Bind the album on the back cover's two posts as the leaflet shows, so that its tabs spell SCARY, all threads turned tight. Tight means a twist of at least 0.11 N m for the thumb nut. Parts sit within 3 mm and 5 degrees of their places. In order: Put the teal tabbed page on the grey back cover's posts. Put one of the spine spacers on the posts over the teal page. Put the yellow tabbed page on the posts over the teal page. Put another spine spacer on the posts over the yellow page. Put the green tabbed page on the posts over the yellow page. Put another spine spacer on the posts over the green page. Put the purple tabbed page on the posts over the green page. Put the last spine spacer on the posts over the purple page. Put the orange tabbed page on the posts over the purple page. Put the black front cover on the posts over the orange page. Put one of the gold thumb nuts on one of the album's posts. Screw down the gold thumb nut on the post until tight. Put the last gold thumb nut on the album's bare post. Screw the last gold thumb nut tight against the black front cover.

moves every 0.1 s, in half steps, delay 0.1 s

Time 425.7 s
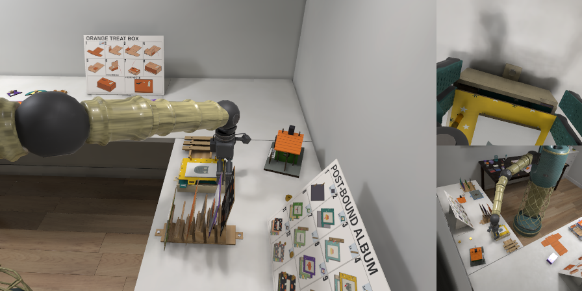C539 R506680433500600501495501400109e429577352

hold
R497500500
hold
hold
R500500500500500500510
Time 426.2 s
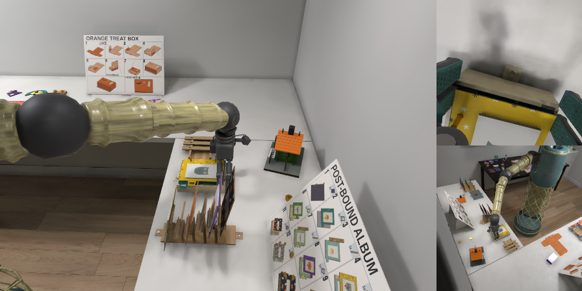C539 R506681433500600501495501400109e429577352

hold
hold
hold
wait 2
R498466501500500500460
R497434508499502498460
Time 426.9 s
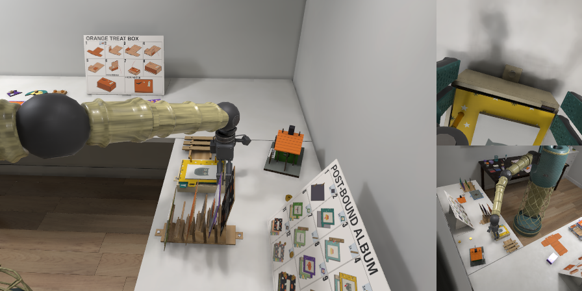C539 R506680433500600501495501400112e430575351

R488416529498502491460
R472428556495500485460
R458456583495500476460
R446490600497500469468
R442510598497498463500
